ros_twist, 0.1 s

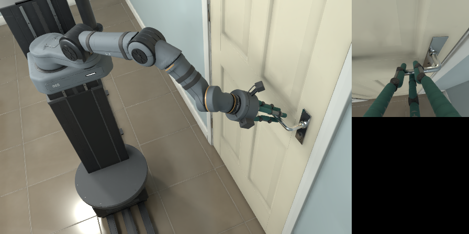R 560 657 250, 9 82 -56, 76 30 57, 24. Camera 1161 139 1128, -64 17 -75, 36 93 -10

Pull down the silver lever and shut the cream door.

twist: {linear: {x: -0.004, y: -0.029, z: 0.046}, angular: {x: -0.03, y: 0.70, z: 0.02}}
gripper: {position: 0.035}
